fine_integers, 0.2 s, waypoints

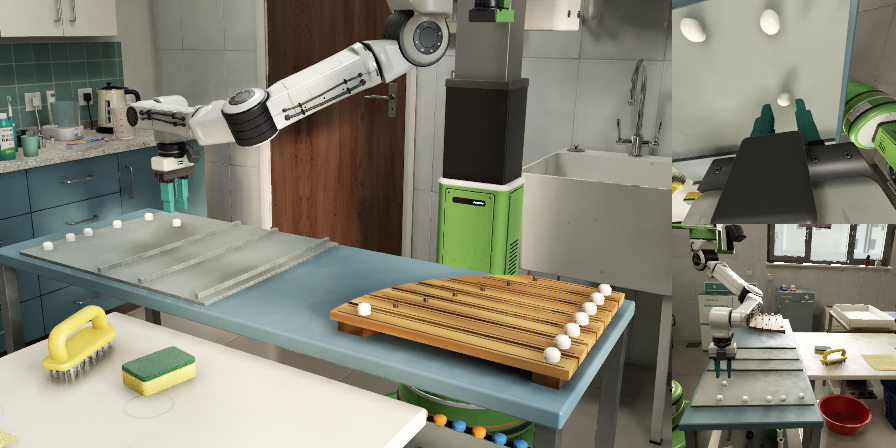R 489 -549 58, 0 0 -100, -100 1 0, 33. Base. Camera 1676 675 470, -81 -52 -27, -54 84 0
48917,-54889,5764,22135,-22262,-26,3268,0,0,0

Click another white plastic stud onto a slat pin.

48930,-54897,5229,22148,-22257,-16,3268,1,1,2
